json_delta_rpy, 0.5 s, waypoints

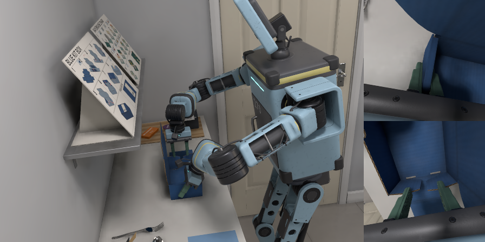R 428 -121 952, 1 0 -100, 100 1 1, 50. L 451 100 897, 56 -1 -83, -2 -100 0, 9. Base. Camera 456 1231 1759, -4 -90 -43, -99 9 -11

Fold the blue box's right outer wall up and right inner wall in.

{"right": {"position": {"x": -1.3, "y": -21.4, "z": 23.1}, "rotation": {"roll": 0.0, "pitch": 0.3, "yaw": -13.9}, "grip": 0.24}, "left": {"position": {"x": 1.4, "y": 1.0, "z": -6.1}, "rotation": {"roll": -0.2, "pitch": -0.7, "yaw": 0.1}, "grip": 0.06}, "base": {"forward": -0.8, "left": -0.2, "turn_left": 0.0}}
